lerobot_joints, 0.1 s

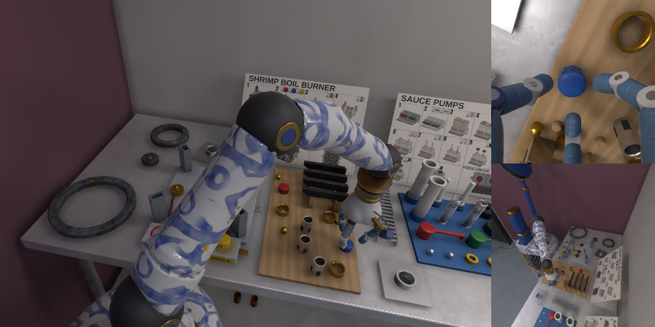R joints 37 36 -14 89 10 56 -142, 406 -375 61, 0 0 -100, 4 100 0, 45, tips 0 -31 147, 27 15 147, -27 15 147. Torso joints 449. Base. Camera -159 -168 701, 77 11 -62, 18 -98 6
{"j1.pos": 37.2, "j2.pos": 35.7, "j3.pos": -14.3, "j4.pos": 89.3, "j5.pos": 9.8, "j6.pos": 56.4, "j7.pos": -142.2, "grip.pos": 32, "thumb_x.pos": 0.0, "thumb_y.pos": -30.7, "thumb_z.pos": 146.5, "index_x.pos": 26.7, "index_y.pos": 15.0, "index_z.pos": 146.6, "middle_x.pos": -26.6, "middle_y.pos": 15.2, "middle_z.pos": 146.6, "t1.pos": 448.6, "forward.pos": 0.0, "left.pos": 0.0, "turn_left.pos": 0.0}

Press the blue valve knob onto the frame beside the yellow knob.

{"j1.pos": 37.6, "j2.pos": 37.7, "j3.pos": -13.7, "j4.pos": 90.3, "j5.pos": 10.2, "j6.pos": 53.2, "j7.pos": -142.4, "grip.pos": 32, "thumb_x.pos": 0.0, "thumb_y.pos": -30.9, "thumb_z.pos": 146.6, "index_x.pos": 26.3, "index_y.pos": 14.4, "index_z.pos": 146.0, "middle_x.pos": -27.2, "middle_y.pos": 15.6, "middle_z.pos": 146.5, "t1.pos": 448.7, "forward.pos": 0.1, "left.pos": 0.2, "turn_left.pos": 0.0}
